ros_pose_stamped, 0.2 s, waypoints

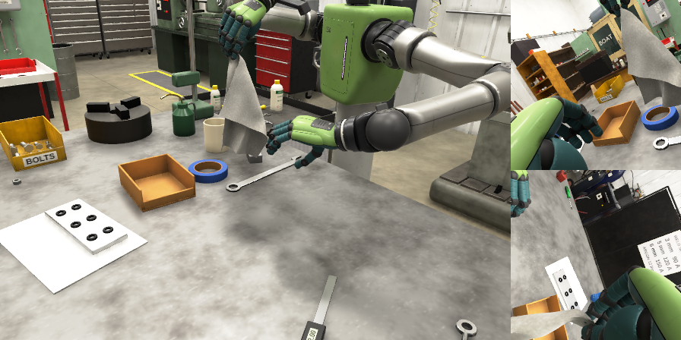R 520 211 1238, 44 -10 -89, 58 79 20, 0, tips 15 37 126, 21 53 126, 3 49 127, -12 47 122, -27 49 109. L 478 466 1068, 30 -50 -81, -62 55 -56, 44, tips 15 -17 124, 21 -76 125, 4 -76 125, -13 -76 122, -27 -79 109. Camera 799 1168 1398, -30 -85 -43, -94 33 1
right_pose: {position: {x: 0.5202, y: 0.2108, z: 1.2377}, orientation: {x: 0.323, y: 0.917, z: 0.025, w: 0.230}}
right_gripper: {position: 0.0000}
right_thumb: {thumb_x: 0.0152, thumb_y: 0.0373, thumb_z: 0.1258}
right_index: {index_x: 0.0212, index_y: 0.0526, index_z: 0.1262}
right_middle: {middle_x: 0.0029, middle_y: 0.0488, middle_z: 0.1267}
right_ring: {ring_x: -0.0125, ring_y: 0.0472, ring_z: 0.1220}
right_little: {little_x: -0.0272, little_y: 0.0489, little_z: 0.1092}
left_pose: {position: {x: 0.4779, y: 0.4655, z: 1.0680}, orientation: {x: -0.366, y: 0.879, z: -0.303, w: 0.042}}
left_gripper: {position: 0.0443}
left_thumb: {thumb_x: 0.0149, thumb_y: -0.0169, thumb_z: 0.1241}
left_index: {index_x: 0.0213, index_y: -0.0761, index_z: 0.1254}
left_middle: {middle_x: 0.0040, middle_y: -0.0764, middle_z: 0.1251}
left_ring: {ring_x: -0.0126, ring_y: -0.0765, ring_z: 0.1219}
left_little: {little_x: -0.0271, little_y: -0.0789, little_z: 0.1093}

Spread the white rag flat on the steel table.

right_pose: {position: {x: 0.5217, y: 0.2140, z: 1.2484}, orientation: {x: 0.333, y: 0.902, z: 0.016, w: 0.273}}
right_thumb: {thumb_x: 0.0161, thumb_y: 0.0549, thumb_z: 0.1199}
right_index: {index_x: 0.0204, index_y: 0.0441, index_z: 0.1231}
right_middle: {middle_x: 0.0038, middle_y: 0.0441, middle_z: 0.1245}
right_ring: {ring_x: -0.0125, ring_y: 0.0475, ring_z: 0.1220}
right_little: {little_x: -0.0271, little_y: 0.0496, little_z: 0.1092}
left_pose: {position: {x: 0.4781, y: 0.4654, z: 1.0673}, orientation: {x: -0.366, y: 0.880, z: -0.301, w: 0.043}}
left_gripper: {position: 0.0445}
left_thumb: {thumb_x: 0.0149, thumb_y: -0.0172, thumb_z: 0.1244}
left_index: {index_x: 0.0206, index_y: -0.0767, index_z: 0.1246}
left_middle: {middle_x: 0.0045, middle_y: -0.0770, middle_z: 0.1254}
left_ring: {ring_x: -0.0126, ring_y: -0.0767, ring_z: 0.1219}
left_little: {little_x: -0.0271, little_y: -0.0791, little_z: 0.1093}
